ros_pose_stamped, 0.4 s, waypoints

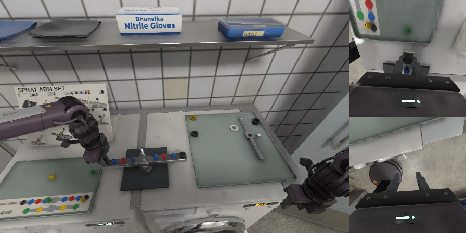R 369 -370 80, 0 0 -100, 4 -100 0, 46. L 464 346 80, 0 -4 -100, 98 18 0, 23. Base. Camera 142 13 677, 72 8 -69, 11 -99 0
right_pose: {position: {x: 0.3691, y: -0.3697, z: 0.0796}, orientation: {x: 1.000, y: 0.022, z: 0.002, w: 0.000}}
right_gripper: {position: 0.0456}
left_pose: {position: {x: 0.4636, y: 0.3463, z: 0.0800}, orientation: {x: 0.641, y: 0.767, z: -0.013, w: 0.012}}
left_gripper: {position: 0.0229}
base: {forward: 0.0000, left: 0.0000, turn_left: 0.000}

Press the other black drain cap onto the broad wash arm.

right_pose: {position: {x: 0.3687, y: -0.3694, z: 0.0799}, orientation: {x: 1.000, y: 0.027, z: -0.001, w: 0.000}}
left_pose: {position: {x: 0.4627, y: 0.3471, z: 0.0740}, orientation: {x: 0.641, y: 0.767, z: -0.013, w: 0.016}}
left_gripper: {position: 0.0005}
base: {forward: -0.0001, left: 0.0000, turn_left: 0.000}
